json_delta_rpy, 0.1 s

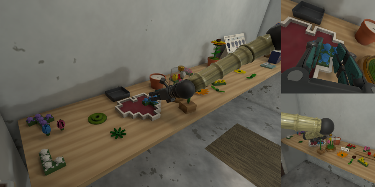R 786 -283 81, 83 -12 -55, -12 -99 3, 36. Base. Camera 261 361 555, 62 -62 -49, -69 -72 3

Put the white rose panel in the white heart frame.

{"arm": {"position": {"x": 0.4, "y": 13.2, "z": 12.3}, "rotation": {"roll": -0.1, "pitch": -1.4, "yaw": 3.7}}}
